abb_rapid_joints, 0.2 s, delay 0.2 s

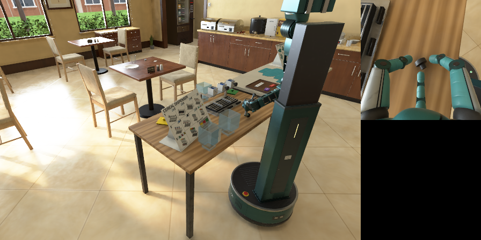R joints -89 -18 82 -71 -86 -93, 260 88 801, 51 -36 -78, -86 -30 -42, 43, tips 0 -30 152, 26 15 153, -26 15 152. Torso joints 798. Base. Camera -1120 879 1613, 85 -14 -51, -18 -98 -2
MoveAbsJ [-89.2,-17.7,81.8,-70.9,-85.7,-93.3], vmax, fine, tool0;
g_MoveTo 43.0;
Set_thumb [0.0,-29.9,152.2];
Set_index [25.9,15.0,152.7];
Set_middle [-25.6,14.8,152.1];
Set_torso [798.3];
Set_base [0.0,0.0,0.0];

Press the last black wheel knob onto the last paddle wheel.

MoveAbsJ [-80.9,-14.2,81.6,-68.7,-95.9,-74.3], vmax, fine, tool0;
g_MoveTo 43.1;
Set_thumb [0.0,-30.0,152.2];
Set_index [26.1,15.0,152.7];
Set_middle [-25.8,14.8,152.0];
